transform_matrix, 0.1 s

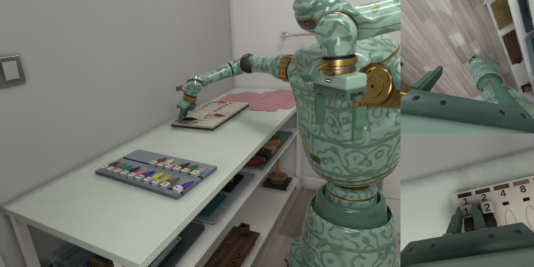R 526 -633 41, 34 -34 -88, -71 -70 0, 22. L 336 333 251, -4 0 -100, 1 -100 0, 110. Base. Camera 769 889 490, -20 -92 -33, -96 25 -10
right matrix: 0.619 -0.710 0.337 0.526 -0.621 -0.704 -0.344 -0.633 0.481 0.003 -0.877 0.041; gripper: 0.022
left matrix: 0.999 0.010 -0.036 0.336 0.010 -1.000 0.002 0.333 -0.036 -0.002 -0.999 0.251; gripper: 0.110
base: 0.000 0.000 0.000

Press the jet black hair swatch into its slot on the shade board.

right matrix: 0.618 -0.710 0.337 0.527 -0.621 -0.704 -0.344 -0.633 0.481 0.004 -0.876 0.040; gripper: 0.037
left matrix: 0.999 0.010 -0.036 0.336 0.010 -1.000 0.002 0.333 -0.036 -0.002 -0.999 0.250
